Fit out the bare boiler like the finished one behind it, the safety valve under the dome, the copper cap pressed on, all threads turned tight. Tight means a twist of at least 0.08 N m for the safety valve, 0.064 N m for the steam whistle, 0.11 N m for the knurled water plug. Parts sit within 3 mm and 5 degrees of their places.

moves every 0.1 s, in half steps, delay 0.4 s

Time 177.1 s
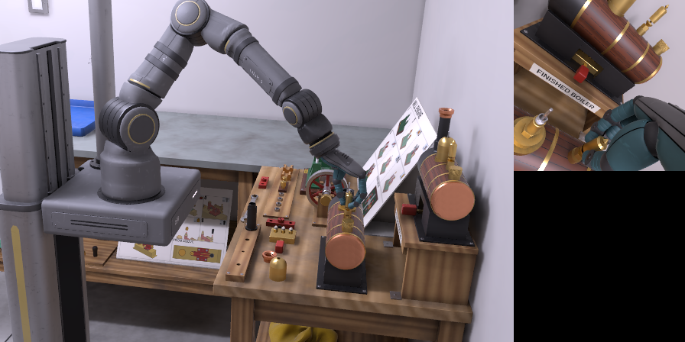C520 R552617530502600501586499450006t512530604i521549605m505548605e468533575

R504500498498644502500e586600445
R504500498498644502500t504511496i499495498
R502500496498640502500
R502502496500632502500
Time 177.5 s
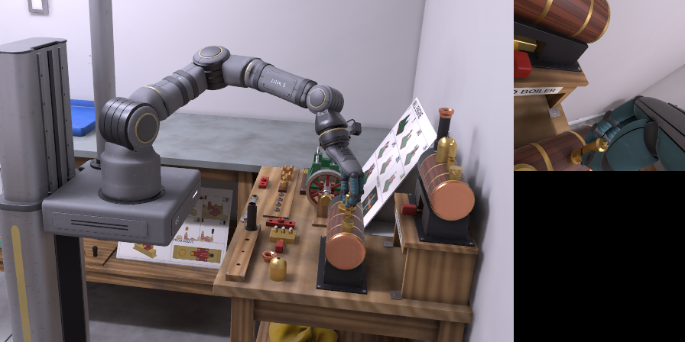C520 R552616530503600498526498403007t511529605i520548605m505548605e476563600

R500498496500600502500
R498492496500558502500t505509497
Rm499492496
R498492498
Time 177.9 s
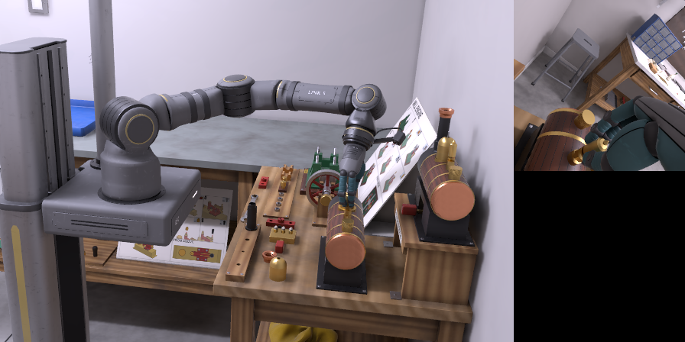C520 R553616530500600496443497418006t511530604i520548605m505550606e491576587

hold
hold
Rm500493497
Rt501504499i499498499m500497499
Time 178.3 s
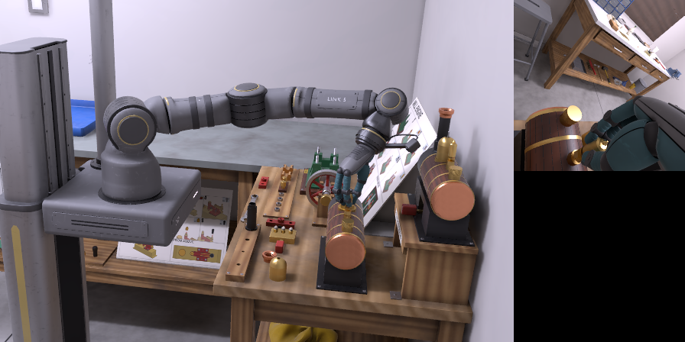C520 R553616530498600496418497443006t512530604i520548605m505549606e498577569

R500494498500496500500t499500500i500501500m500501500
R500496498502462500500t500499500
R498498498502422500500t500498500i500502500m500501500
R498498500502384500500t500498500i500502500m500501499
R496498500500366500500t500497500i500504500m500503499e416472642
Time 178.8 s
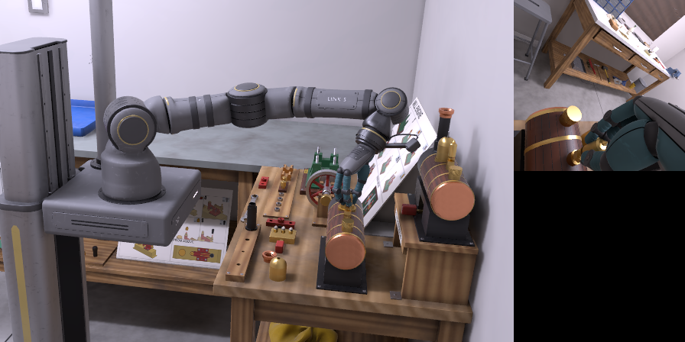C520 R553616530498600497418497443007t513529604i520548605m505550606e498577569

R496498500498356500500t500497500m500504499
R496500498498354500500m500503500
R498500498498356502500i500502500
R498502498498360502500m501500500
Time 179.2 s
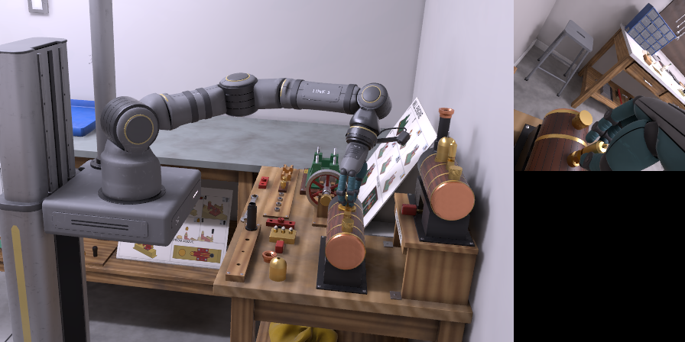C520 R553615530500600498454499411012t512527604i520551605m504552606e493575584

R498504498500366502500
R498506498500372500500
R500502498500376500500e460370311
R502494498500378498500
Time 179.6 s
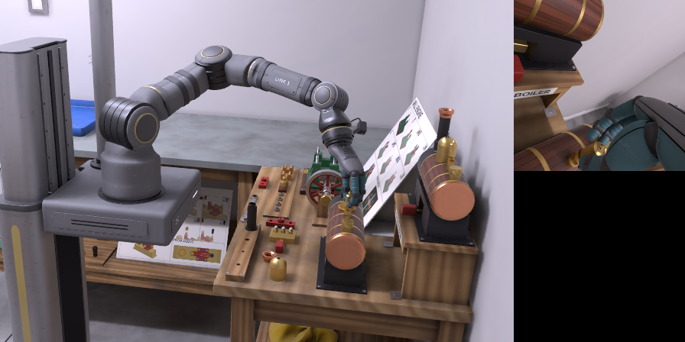C520 R553615530501600499539499408017t512525604i520554605m505555605e477562599

R504488498500378498500
R506488499500372498500
R506492501500364498500e550528431
R504498498502358500500
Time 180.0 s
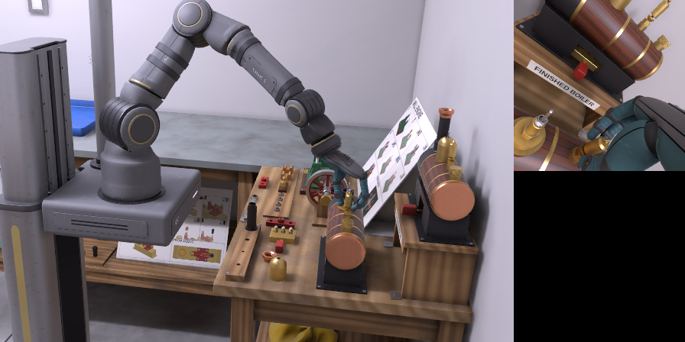C520 R552617530500600500593500463018t512524604i520554605m505555605e468534576

R500500498502354500500
R498502498502352502500
R498502498500352502500
R496504498502384502500
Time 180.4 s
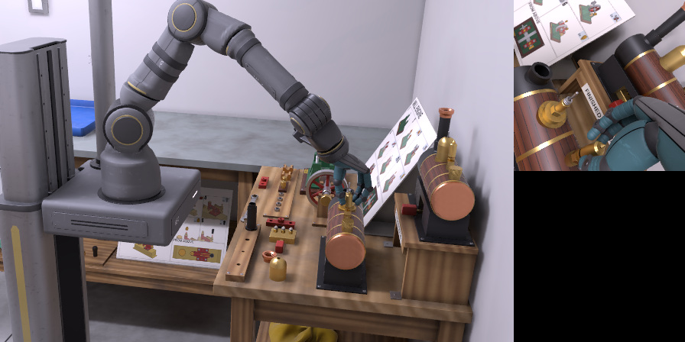C520 R553615531501600499592500540018t512524604i520554605m505555605e469531556

R496504496502434502500
hold
hold
hold
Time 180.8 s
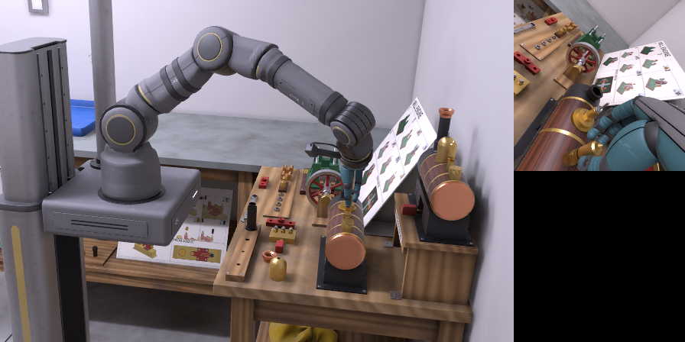C520 R553615531501600499526501597018t513524605i520554605m505555605e483544545

R500498500500502500500t500501500i500501500m500499500
R500498500500504500500t500505500i500496500m500495500
Rt500505500
R500500500500506500500t500505500m500495500
R500500500500506500500t500500499i500496500m500495500
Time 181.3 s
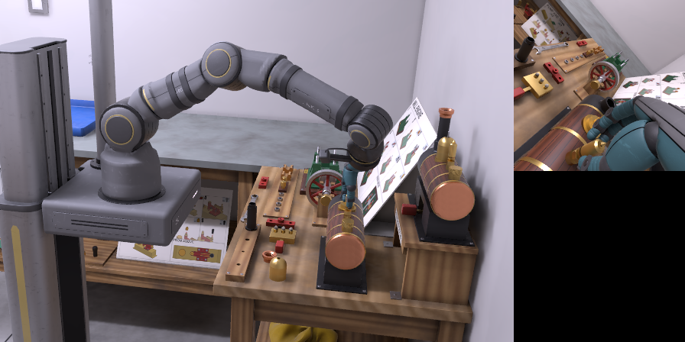C520 R552616530500600500508500600018t513524605i520554605m505555605e488551542

R500500500500506500500t500499500i500496501m500495500
R500500500500506500500i500496501m500494500
R500500498500506500500i500494500m500500499
R500500498500514500500t500505499i499497499m500498499
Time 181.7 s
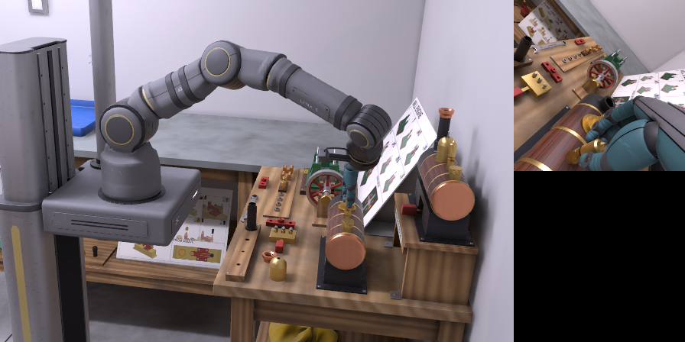C520 R552616530500600500511500599010t513527605i520551605m505550605e487551542

R500500498500552500500t501512496i499495497m499495497e475462526
R500500498498598500500t502518494i498492496m499491496
R500498498498632500500t502513496i498493497m499493497
R500498498500644500500t502513496
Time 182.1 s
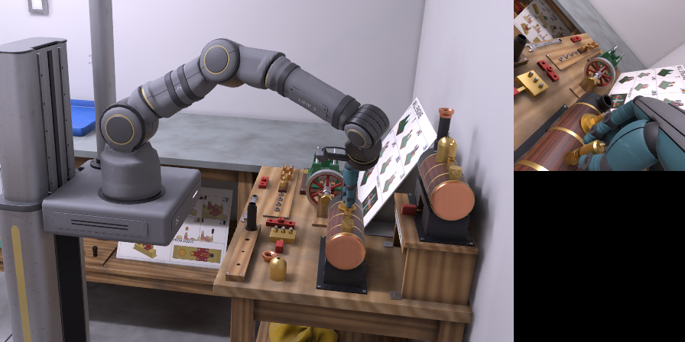C520 R552616531500600500515500599009t513525605i521547606m506547606e487550542

R500498498500646500500t502515495i498492497m500494497
R500498498500644500500t502517494i498491497m500493497e433450565
R498500500500638500500i498491496m500493496
R498502500500628500500t502517494
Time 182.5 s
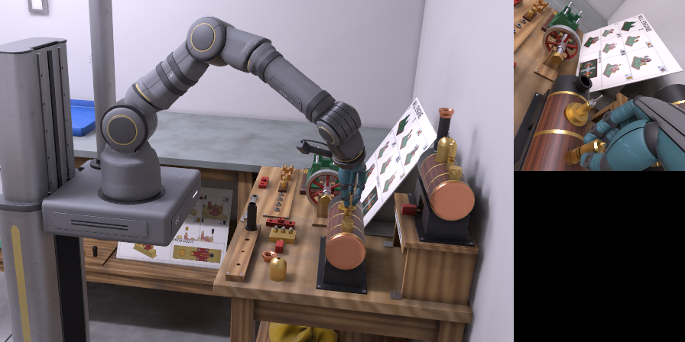C520 R553616530500600499567501574006t512528604i521547605m505545605e480540548

R498504500500624502500e507536642
R500502498498626502500
R502498500496632502500
R504496500496638500500
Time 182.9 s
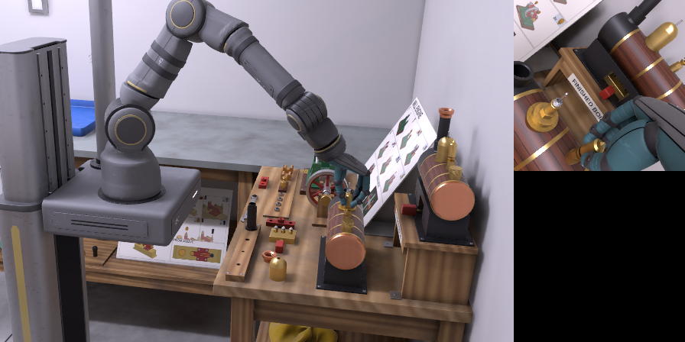C520 R552616530499600500600501496005t512528604i521547605m505546605e468530559

R504496500496642500500
R504496498496646502500
R504498498498646502500
R502498498498646502500t506516494
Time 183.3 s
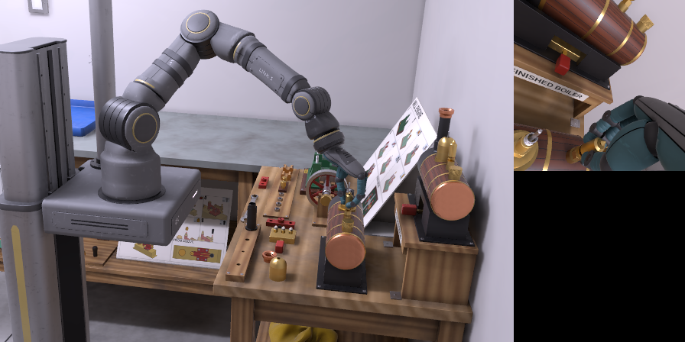C520 R552616530499600502568502426005t512529604i521547605m505546605e471542587

R502498498498646502500
R502500498500644502500
R500500498500624502500
R500498496500578502500t507515494i497490496m499490495
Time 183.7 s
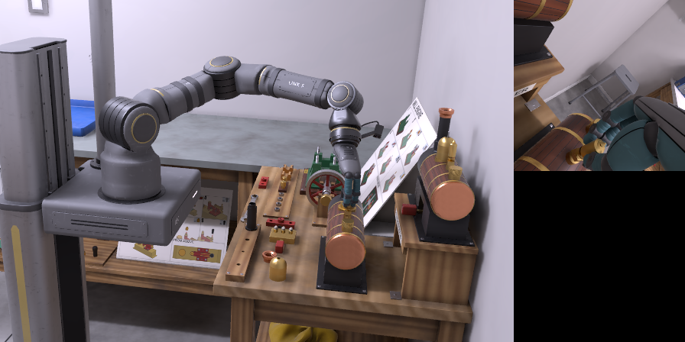C520 R552616530501600501486501401005t509529604i521546605m505547606e483568596

hold
hold
hold
R498498498502502502500t506513496i497491497m500491496
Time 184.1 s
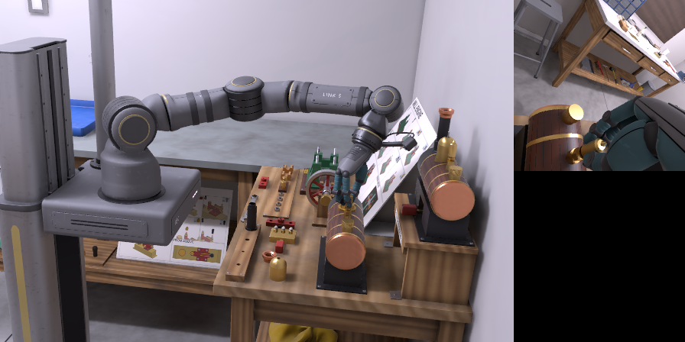C520 R552616530501600500417501444005t510529604i521547605m505547606e496575573

R500498496502496502500t503506499i498496499m500496499e496492498
R500498496500458502500t499500500i500500499m500501500e482480556
R502498496500412500500t500499500i500501500m500502500
R500500498500374500500t500499499i500502499m500502499
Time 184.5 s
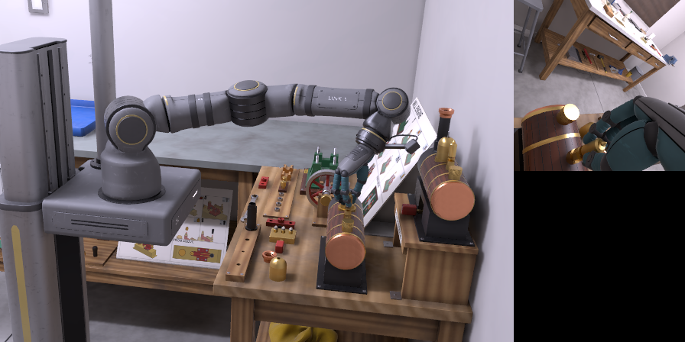C520 R552616530501600500413500450005t511529604i521546605m505547605e498575566

R498500498498358502500t501498499i500503500m500502499
R498500498498352502500t500496500i500505500m500504499
R498498498496352502500t501495500i500506500m500506499e411416565
R498500498496352502500t502497501i499504500m501504500
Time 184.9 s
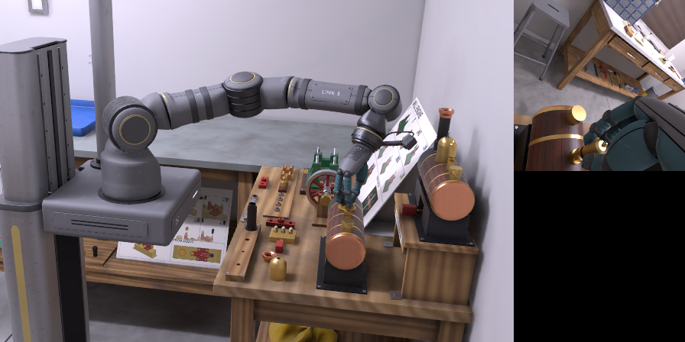C520 R553616530501600501432501427009t510528604i521548605m504549606e496572574

R498502498496352502500t502500500
R498504498498364502500t501501500
R500504498500380500500t501501500
R502500500500392500500
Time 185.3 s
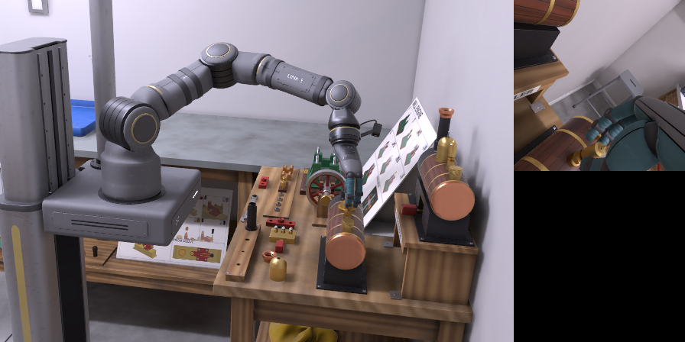C520 R553616530501600502513501401018t511523604i521553605m504554605e481560594

R502496500500398498500e466436346
R502492498500402498500
R502492498500402498500
R504494498500388498500
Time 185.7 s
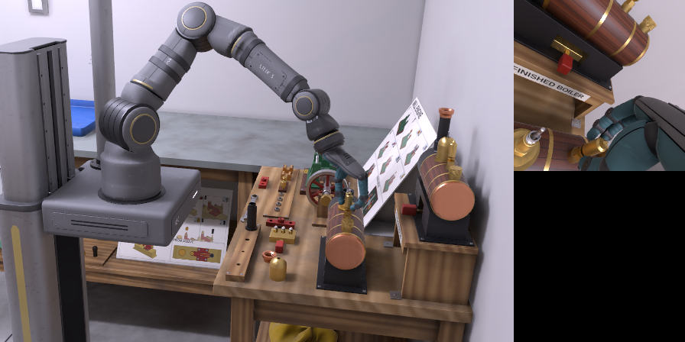C520 R552617530499600501581502442019t512524604i520554605m505555605e469537580

R504496500502372498500
R504498498504358498500
R502498498504354500500e575564440
R500500498504352500500
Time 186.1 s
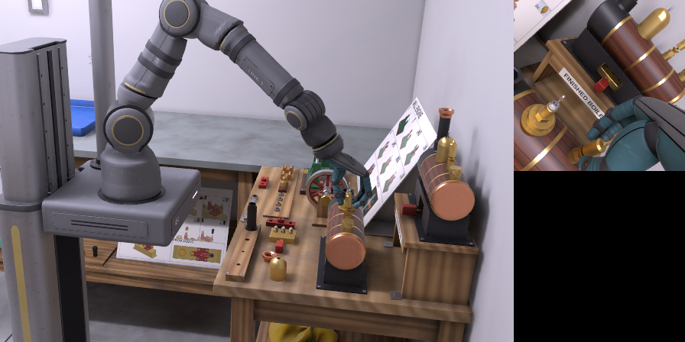C520 R552616530499600499600501498019t513524604i520554605m505555605e465529556

R496502500502358502500
R496504498502400502500
R496502496502450502500
R498500498502486500500
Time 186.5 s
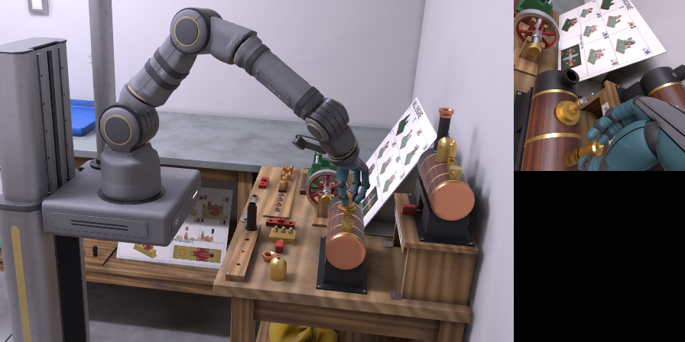C520 R553615530500600499567501574019t513524604i520554605m505555605e472535544

hold
R500500500
Rt500501500i500499500m500498500
R500500500500502500500t500504500i500496500m500495500
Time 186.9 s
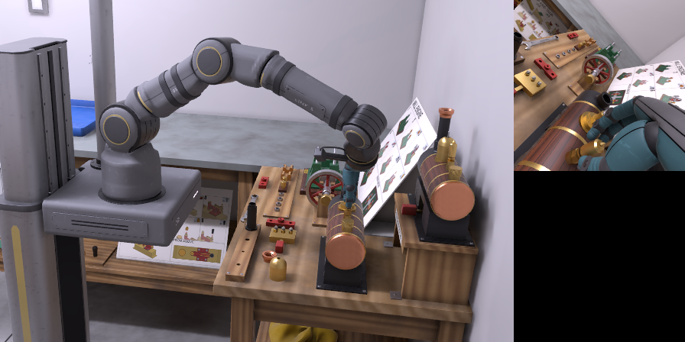C520 R552616530500600500517500598019t513524604i520554605m505555605e483548537

R500500500500504500500m500495500
R500498500500506500500i500496500m500495500
R500498500500506500500t500499500i500496500m500495500
R500500500500506500500t500498500i500496500m500495500
R500500500500506500500i500495500m500495500
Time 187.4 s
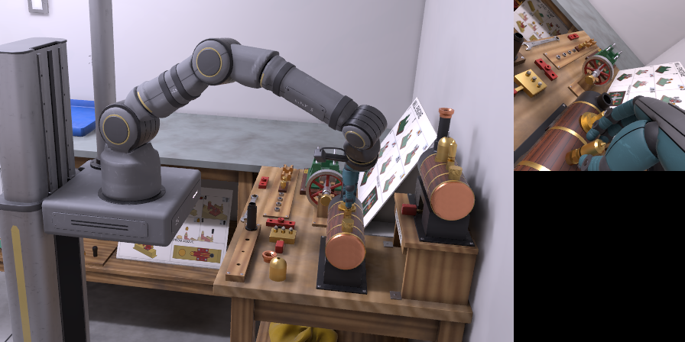C520 R552616530500600500517500598014t513526604i520552605m505552605e484548537

R500500498500506500500m500500499
R500500498500512500500t500506499i499498499m500497498
R500500498500548500500t501513497i498496498m499494497
R500500498500594500500
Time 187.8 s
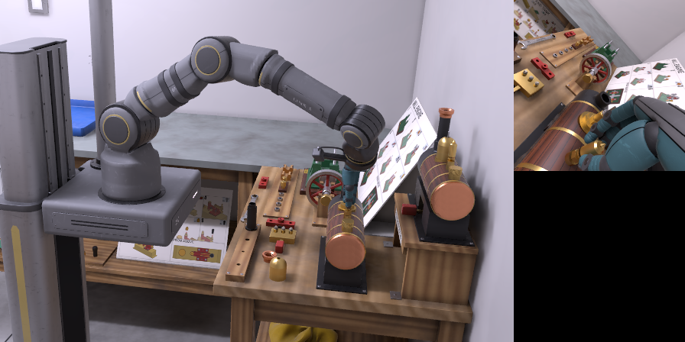C520 R552616531500600500521500598010t513525604i521548605m505547606e483547537

R500498498500628500500i498495498
R500498498500640500500t501512496i498493497m500494497
R500500498500642502500t501514496i499492497
R498500498498642502500t502516495m500493497e446456573
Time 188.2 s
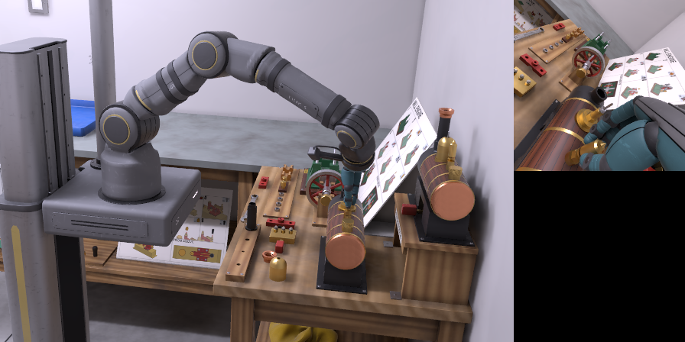C520 R553616530500600500537500593007t513527604i520547605m505545605e481545538

R498500498498630502500t502516494i498491497m500492496
R500502500500614500500
R500504500500602500500
R500504500500604500500e526544650
